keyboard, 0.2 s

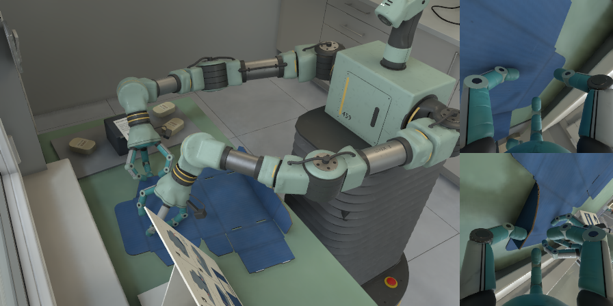R -180 780 839, 26 75 -61, 28 -66 -69, 37, tips 0 -26 133, 23 13 132, -23 13 132. L -161 808 705, -49 85 -21, -5 -27 -96, 63, tips 0 40 142, 34 -20 141, -34 -20 142. Base. Camera 839, 2 63 78, 100 -4 0

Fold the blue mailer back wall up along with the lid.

R> d1 f10 s1 i4 j1 thumb 0 -1 0 L> z24
